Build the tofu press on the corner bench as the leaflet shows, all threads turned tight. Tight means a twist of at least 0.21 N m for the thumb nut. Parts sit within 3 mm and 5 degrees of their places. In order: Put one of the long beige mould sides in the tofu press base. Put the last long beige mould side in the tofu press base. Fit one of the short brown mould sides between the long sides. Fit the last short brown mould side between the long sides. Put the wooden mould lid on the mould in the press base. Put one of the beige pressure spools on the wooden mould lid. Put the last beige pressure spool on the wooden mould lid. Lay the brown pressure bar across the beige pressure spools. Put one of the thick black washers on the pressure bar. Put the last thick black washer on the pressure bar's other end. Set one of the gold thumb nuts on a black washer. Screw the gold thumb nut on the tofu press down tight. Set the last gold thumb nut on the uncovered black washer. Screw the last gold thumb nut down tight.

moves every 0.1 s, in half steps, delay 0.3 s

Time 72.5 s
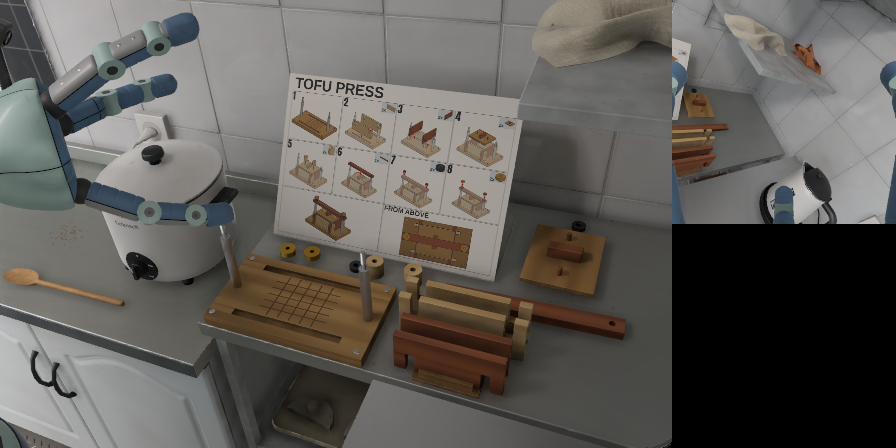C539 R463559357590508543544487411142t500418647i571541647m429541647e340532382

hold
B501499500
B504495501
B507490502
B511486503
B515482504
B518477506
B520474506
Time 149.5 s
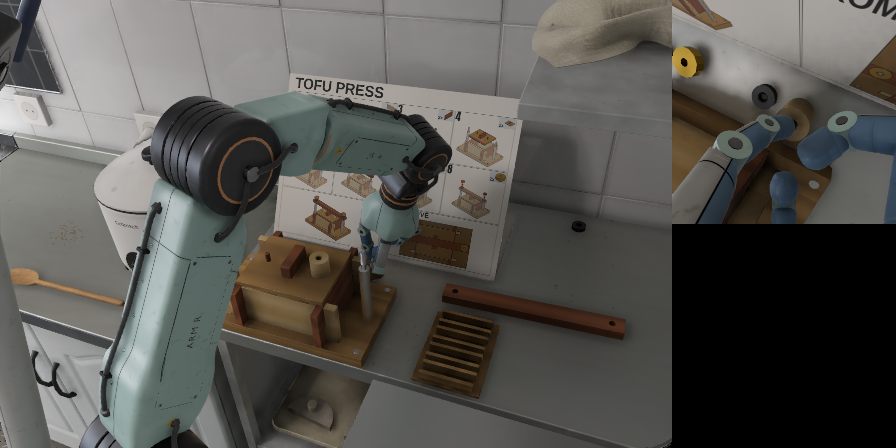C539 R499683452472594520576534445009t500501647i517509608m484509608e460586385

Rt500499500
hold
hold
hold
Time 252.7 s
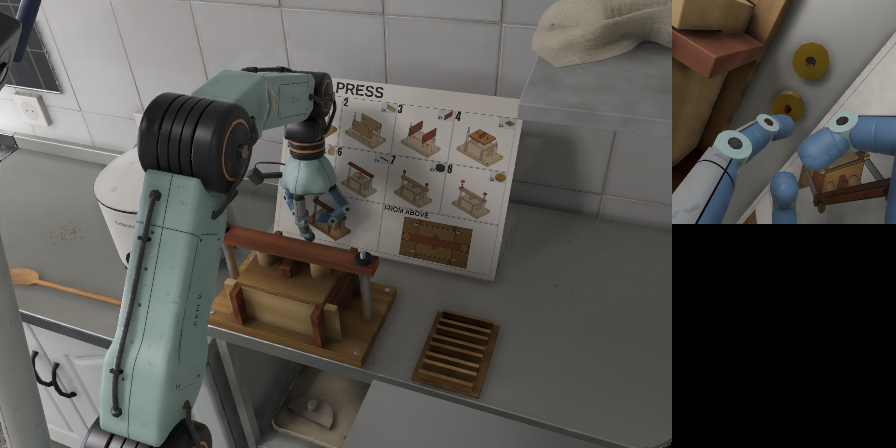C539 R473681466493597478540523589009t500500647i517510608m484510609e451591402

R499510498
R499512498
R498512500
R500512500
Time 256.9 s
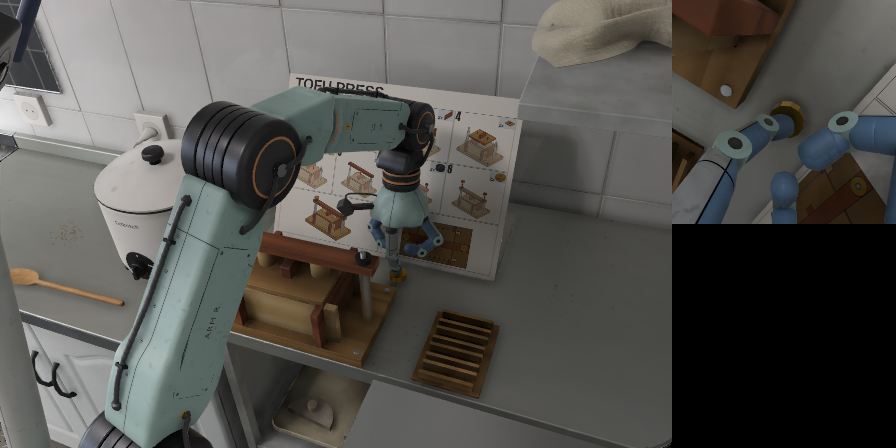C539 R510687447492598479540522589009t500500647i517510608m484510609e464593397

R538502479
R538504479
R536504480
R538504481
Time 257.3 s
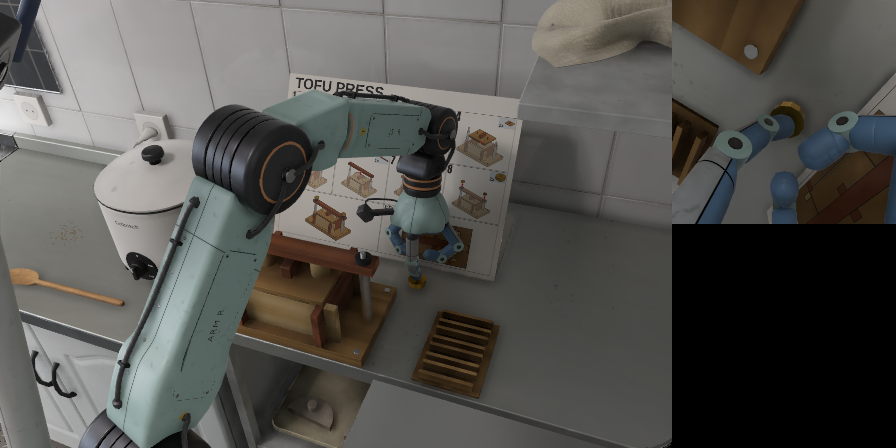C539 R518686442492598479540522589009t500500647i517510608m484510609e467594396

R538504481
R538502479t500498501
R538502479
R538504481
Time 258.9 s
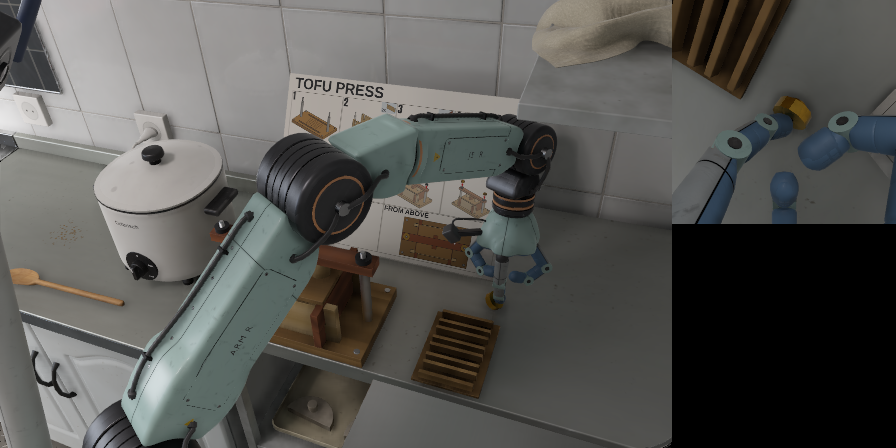C539 R549687426492597479540522589010t500499648i517510608m484510609e483604393

Rt500501499
hold
R498500501
R493500504
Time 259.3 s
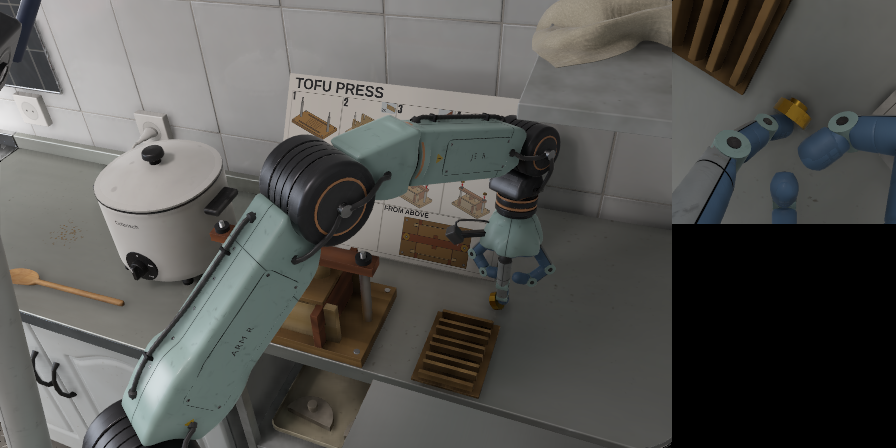C539 R549687426492597479540522589010t500499647i517510608m484510609e484604393

R490500508
R488500507500498500500
R486498507t500500501
R488498507
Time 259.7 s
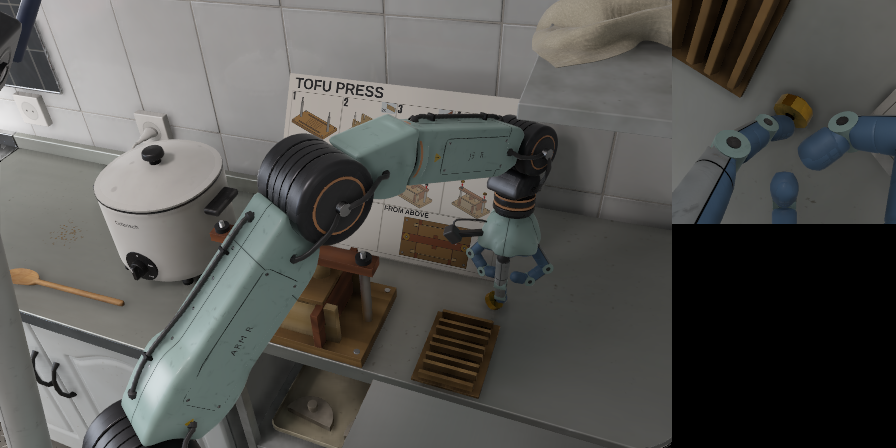C539 R548687427492598479540522589009t500500646i517510608m484510609e483604393

R493494504
R496488501
R498486500
R500484500
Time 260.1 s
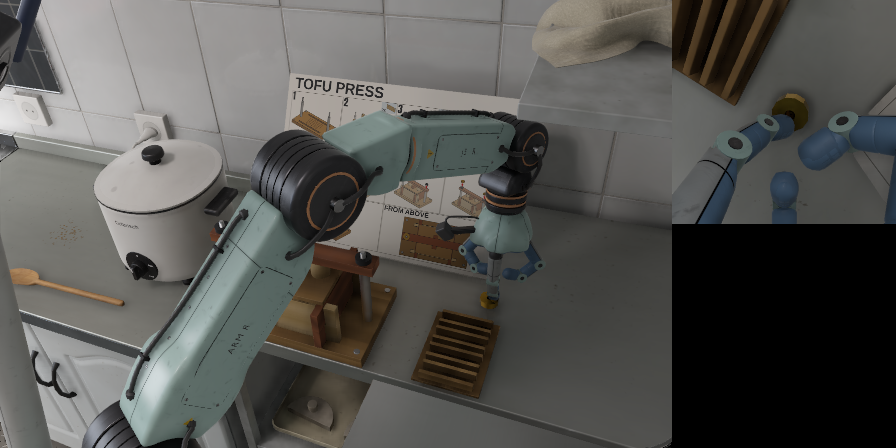C539 R546686428492598479539522589009t500500647i517510608m484510609e481603394

R502488500
R500494500
hold
hold
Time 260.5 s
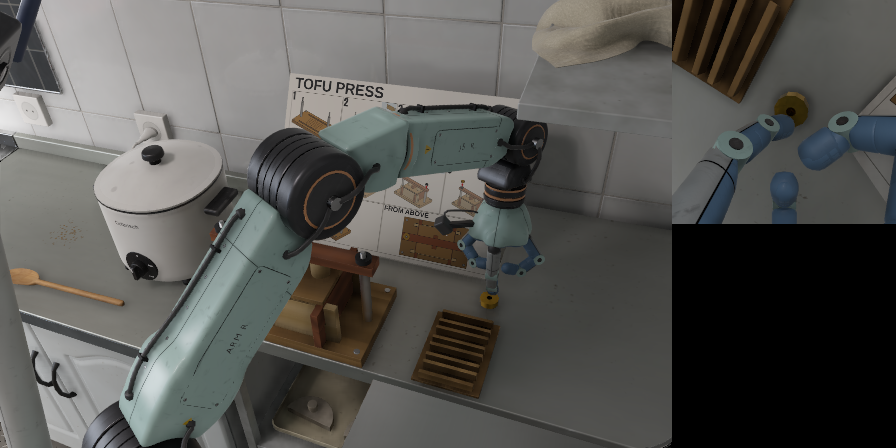C539 R545683428492598479539522589009t500500647i517510608m484510609e481602393

R495498503505500495500
R488498507511500490500
R479494511519500484500
R471494515526500480500
R464492520529500476500
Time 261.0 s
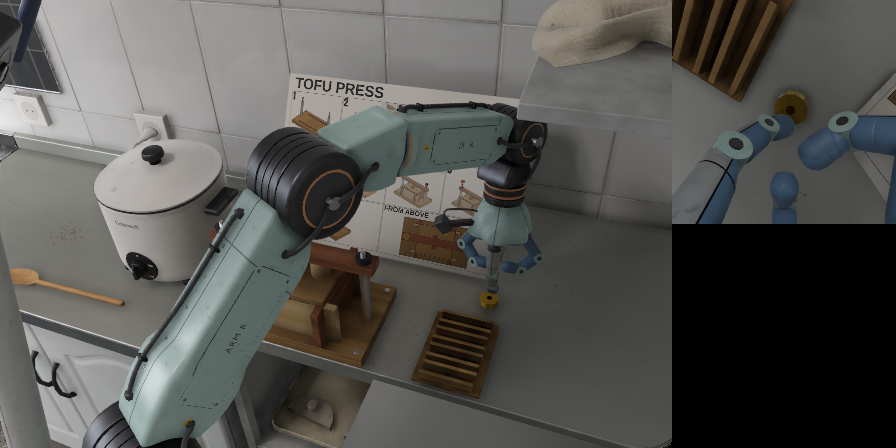C539 R545683429494598481539520590009t500500647i517510608m484510609e480600393

R456490526529498476500
R445486538530498479500
R434484547530498481500
R424484555526500486500
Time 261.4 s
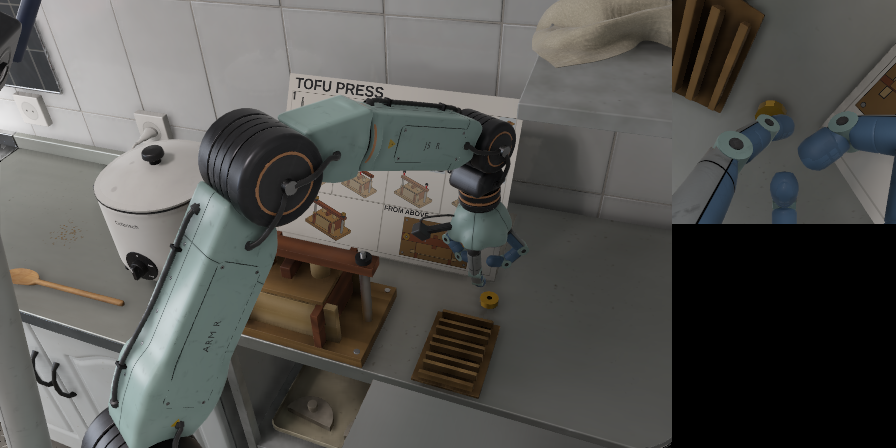C539 R540682432508600498541499591009t500500647i517510608m484510609e468590386

R414482561520500493500
R412484562515498498500
R410486562512498503500
R409490559509498506500
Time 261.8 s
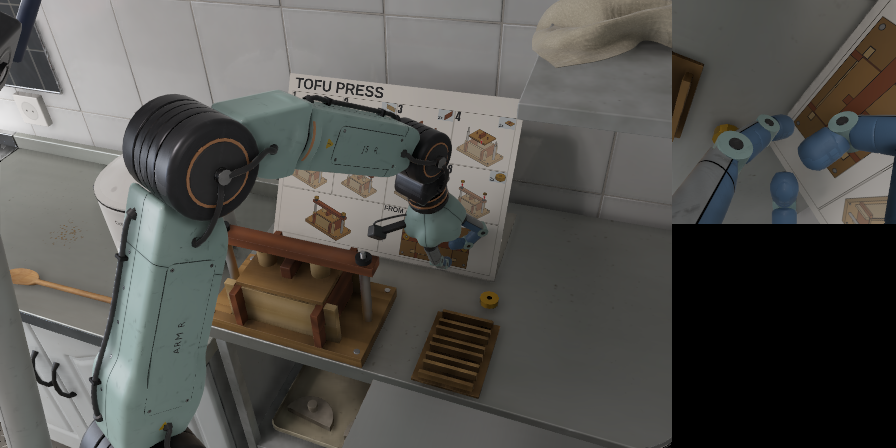C539 R526679443522596518538474589009t500500647i517510608m484510609e454581379

R405492556504498507500
R406494552499498510500
R404496552495498513500
R405500550488498515500
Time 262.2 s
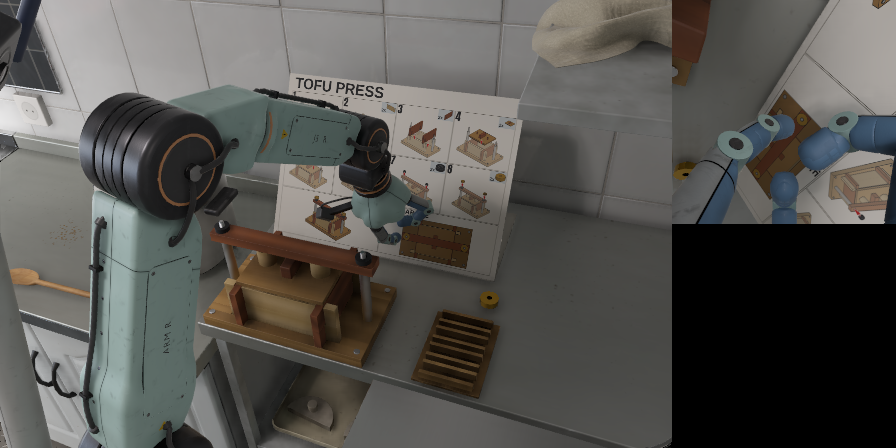C539 R506675456522594527537466587009t500500647i517510608m484510609e447578376

R404504546481498516500
R413510534473500516500
R424514522466500518500
R439516511464500518500
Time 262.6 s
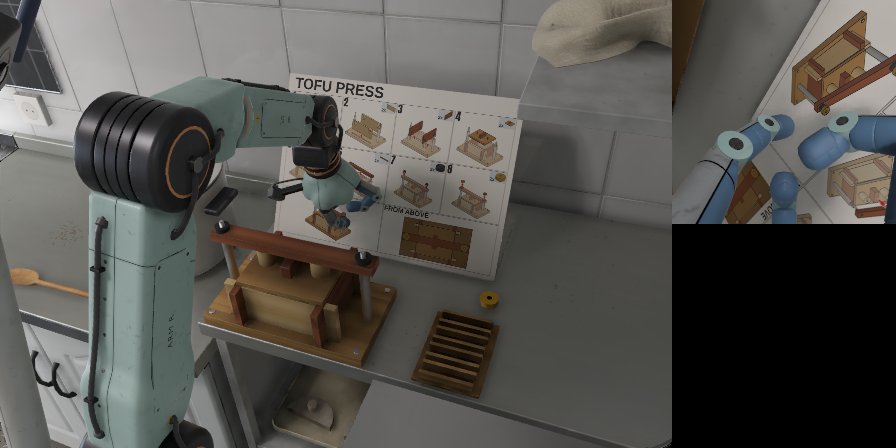C539 R485675467514596523539473588009t500500647i517510608m484510609e446579379

R450516504467500516500
R461516498472500513500
R470514496474500512500
R478510496479500509500
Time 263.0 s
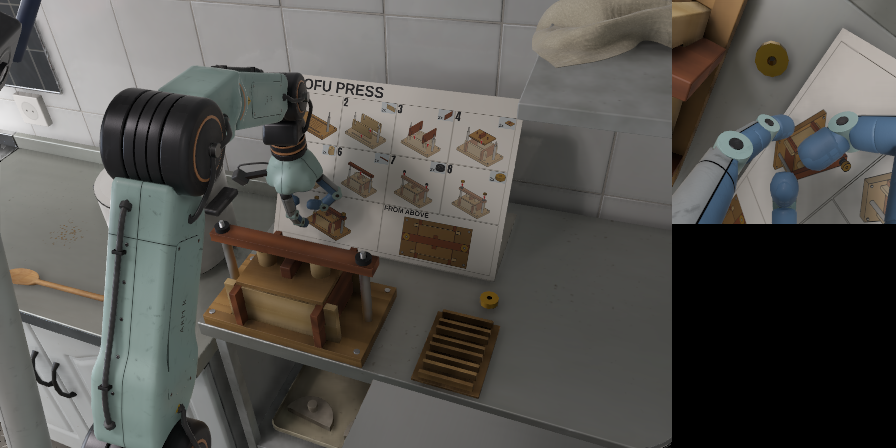C539 R468677472503600500541499591009t500500647i517510608m484510609e447584392

R486508498486500507500
R494504499
R498502500498500501500
hold
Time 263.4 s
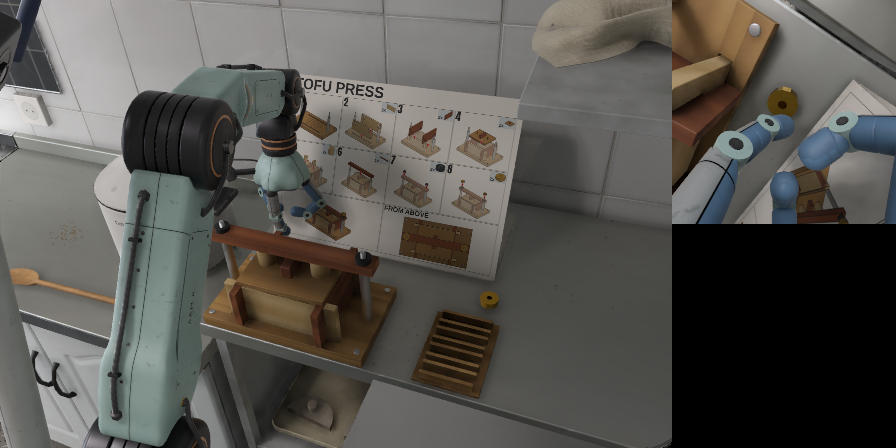C539 R461680471494598481540519590009t500500647i517510608m484510609e447590402

R500500500
hold
R500504498
R499508498
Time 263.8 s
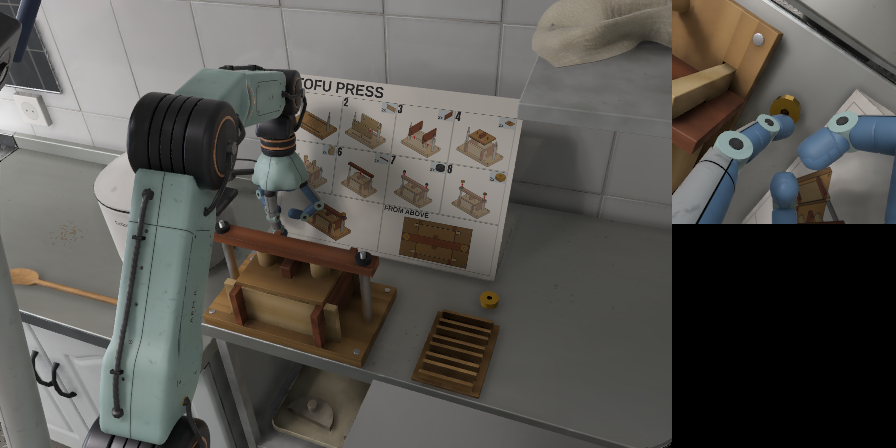C539 R460681470493597478540523589009t500500647i517510608m484510609e448591404

R499510498
R499512498
R500512498
R500510500
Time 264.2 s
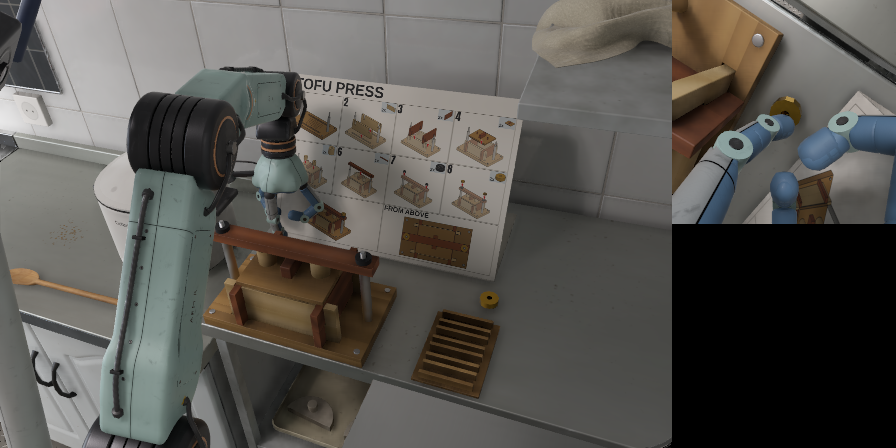C539 R460682470493597478540523589009t500500647i517510608m484510609e448591403

R500510500
R498510500
R500512498
R500512500
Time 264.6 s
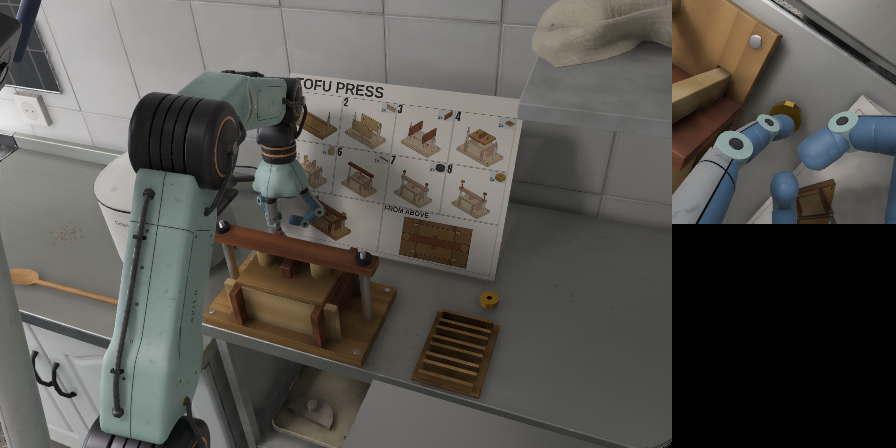C539 R460684470493597478540523589009t500500647i517510608m484510609e448592404

R500512500
R500510500
R500500500
Rt500499500
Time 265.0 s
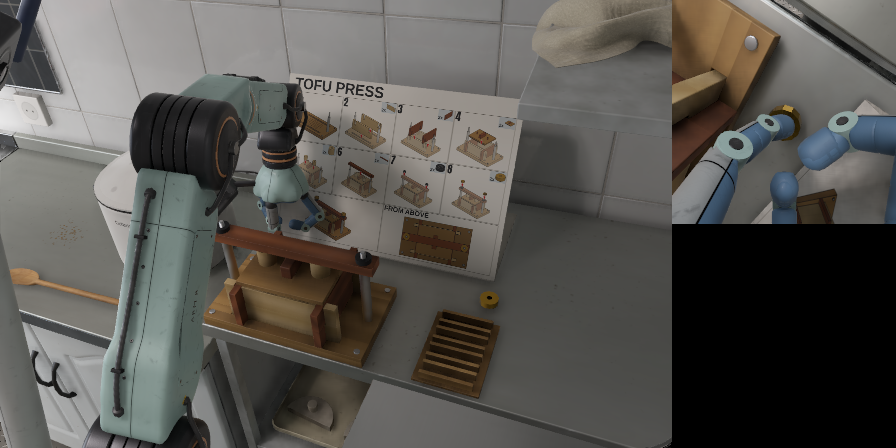C539 R460686470493597478540523589009t500500647i517510608m484510609e448592404

hold
hold
hold
hold
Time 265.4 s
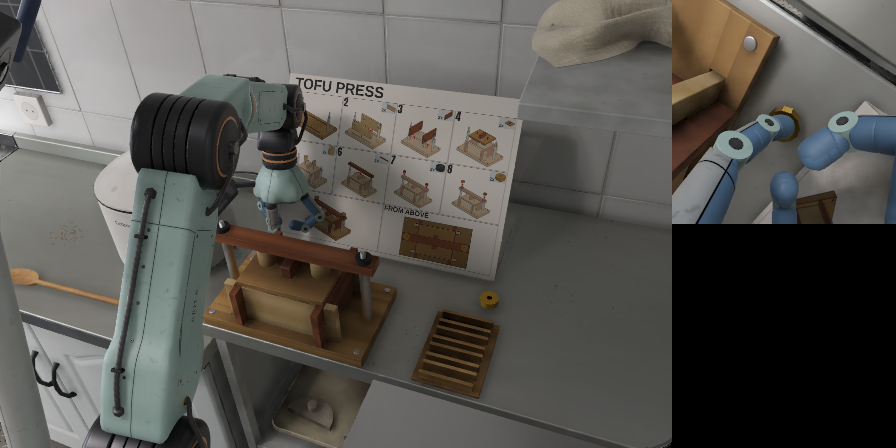C539 R460687470493597478540523589009t500500647i517510608m484510609e448592405

hold
hold
R500502500
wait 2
R509502496
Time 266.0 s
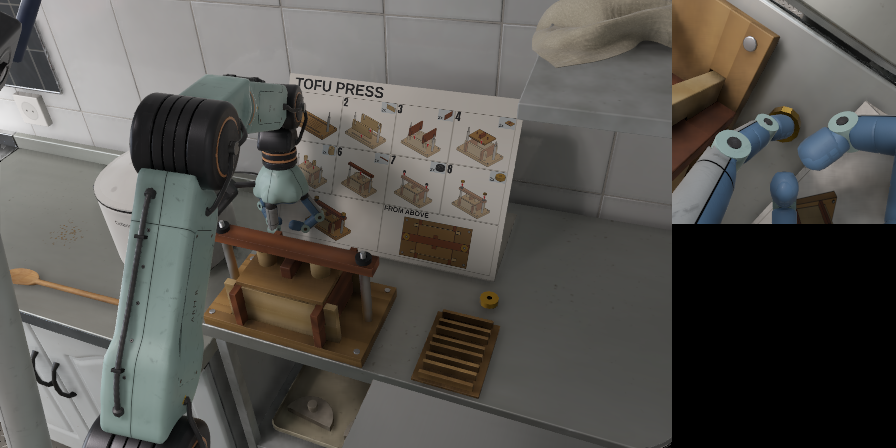C539 R460687470493597478540523589009t500500647i517510608m484510609e448592405

R520502493
R530502489
R534502488
R535502486
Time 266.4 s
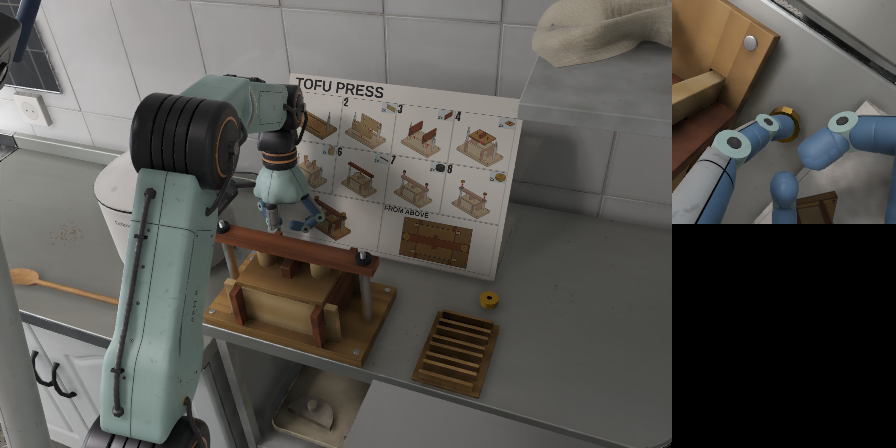C539 R460687469493597478540523589009t500500646i517510608m484510609e448592404

R535502484t500499501
R537502485
R537502485
R537502485
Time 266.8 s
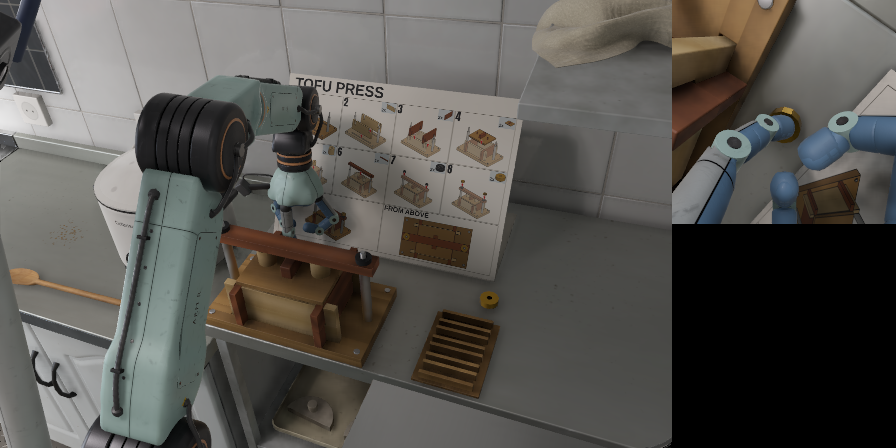C539 R467687467492597478540523589010t500500646i517510608m484510609e450592403

R537502485
R537502483
R537502483
R535502484
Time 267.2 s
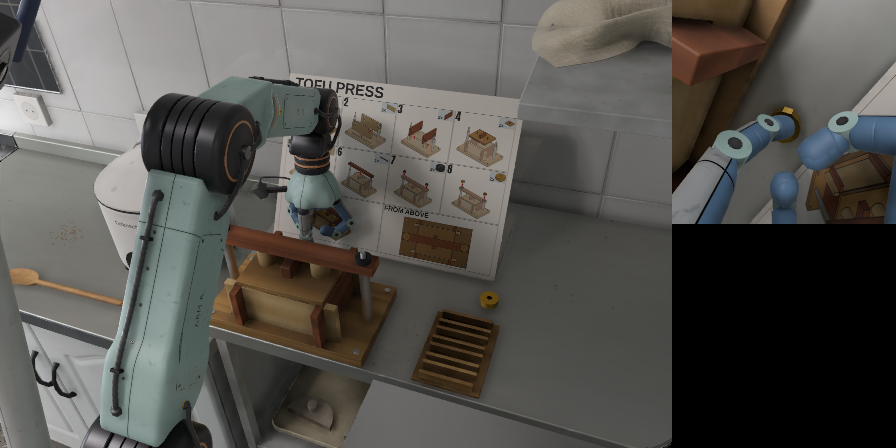C539 R475687464492597478540523589010t500501646i517510608m484510609e453592402

R535502484t500498501
R537502483500500498500
R537502485
R535502484
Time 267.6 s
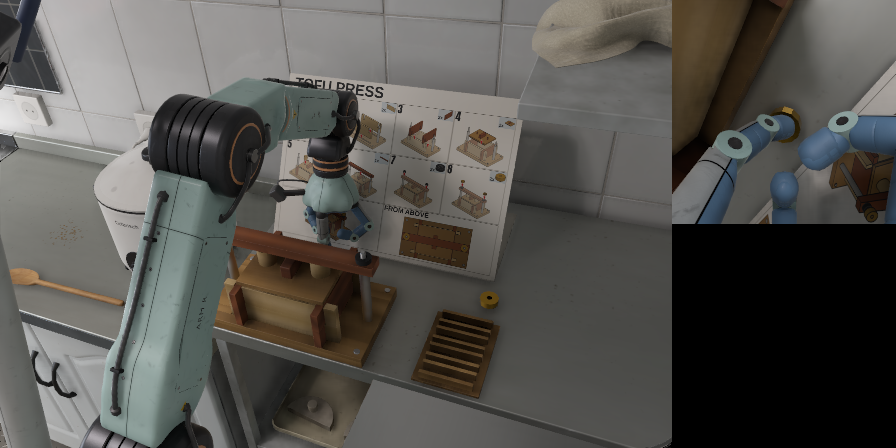C539 R482687460492597478540523589010t500501646i517510608m484510609e455592400

R535502484500498500500t500499501
R537502483
R537502483
R537502483
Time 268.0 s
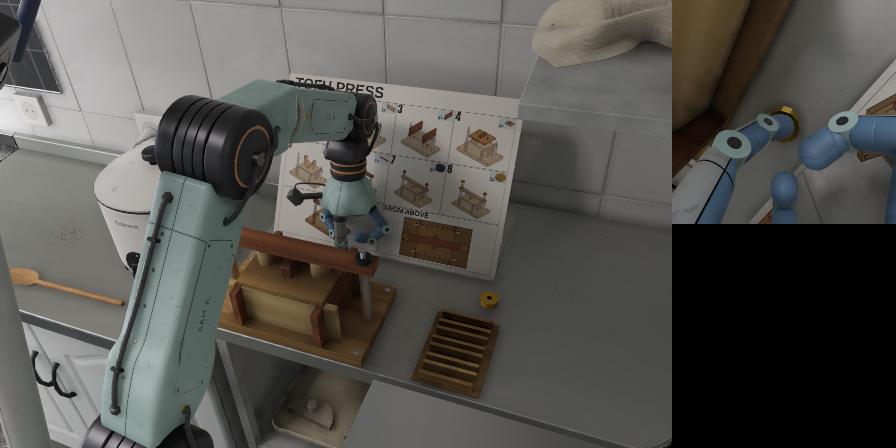C539 R490687457493597479540522589009t500500647i517510608m484510609e457592399

R536502482
R536502482
R534502482
R534502480
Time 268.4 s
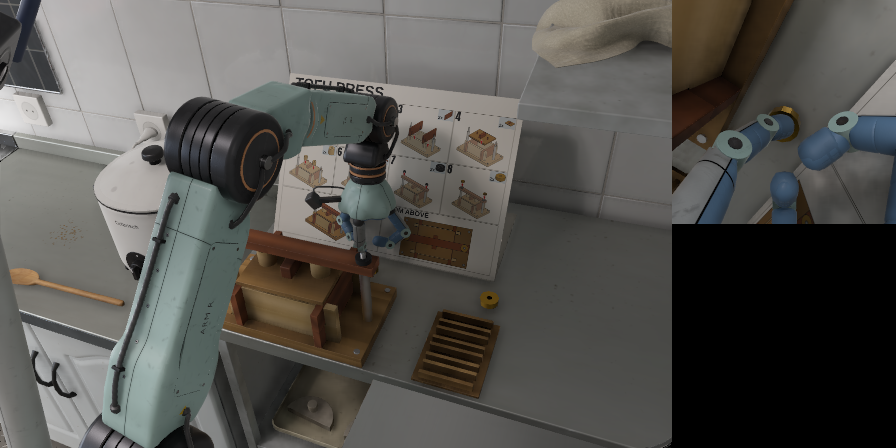C539 R497686454492597479539522589009t500500647i517510608m484510609e460592398

R535502478
R535502478
R533502477
R531502477
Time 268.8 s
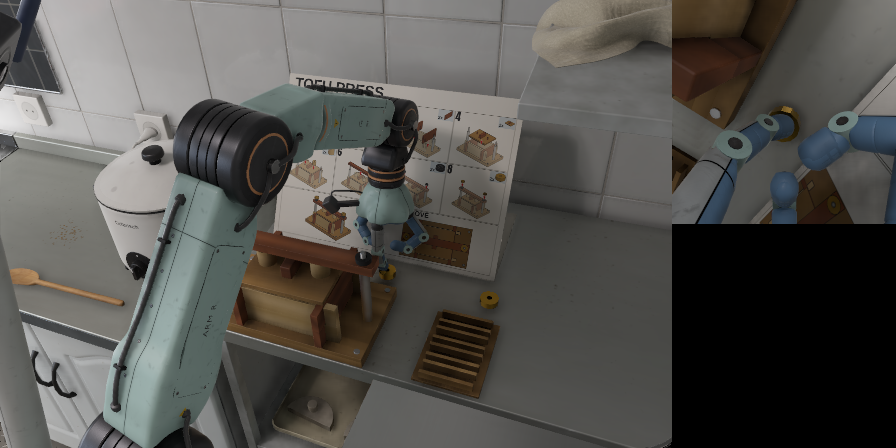C539 R505686450492597479539522589009t500500647i517510608m484510609e462593397

R531502477
R531502477
R531502477
R528502478
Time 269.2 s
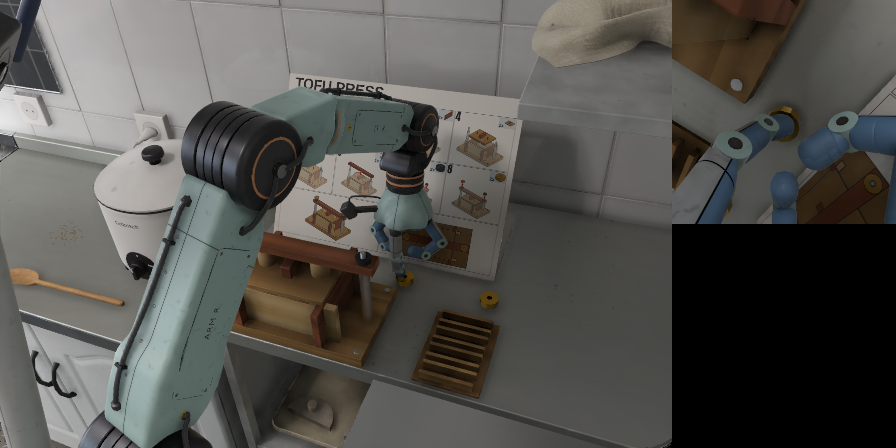C539 R511686445492597479539522589009t500500647i517510608m484510609e465593396

R523502481t500499500
R515502489
hold
hold
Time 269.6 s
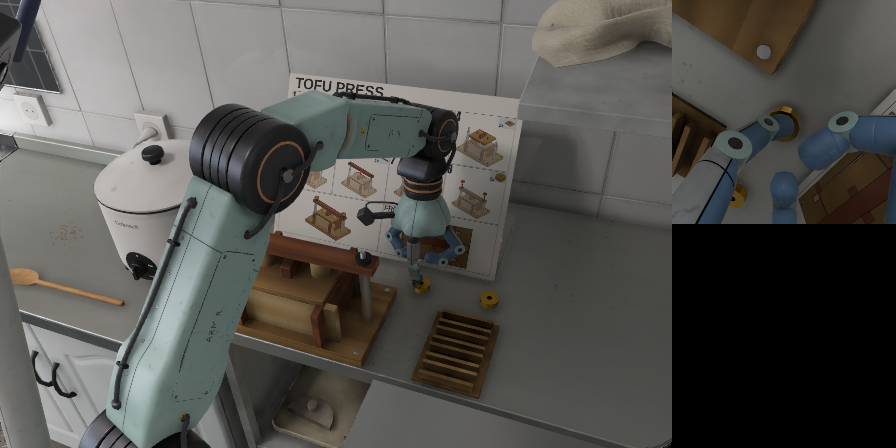C539 R518686440492597479539522589009t500500647i517510608m484510609e467593395

R500502500
hold
R500486500
R500468498502500499500
R500466498507498496500t500501500
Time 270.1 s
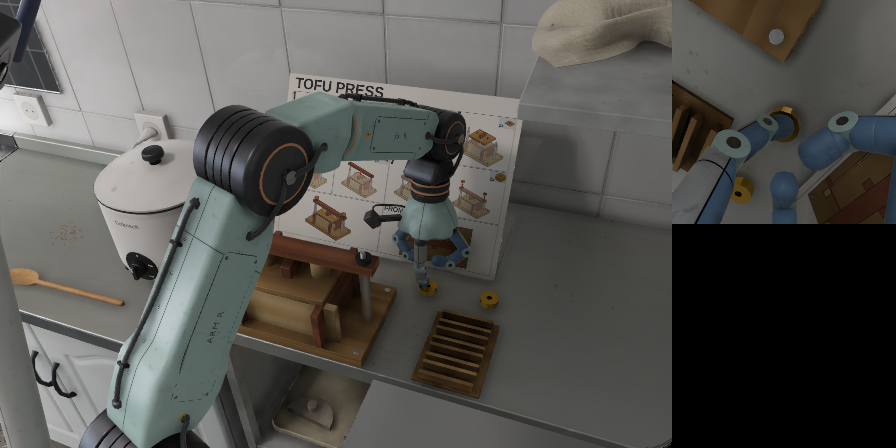C539 R520687439493597479539522589009t500500646i517510608m484510609e468594394

R499476498513496491500
R499482496519494488500
R501482494524492486500
R503476495523486489500
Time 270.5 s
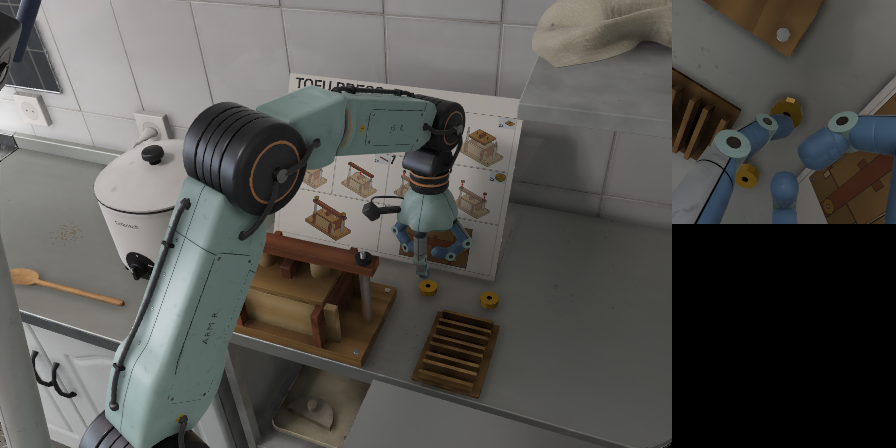C539 R520681439495598482539518590009t500500647i517510608m484510609e466591392

R503468497518482494500
R505470497510484502500
R504476499502488507500
R504486501499494506500
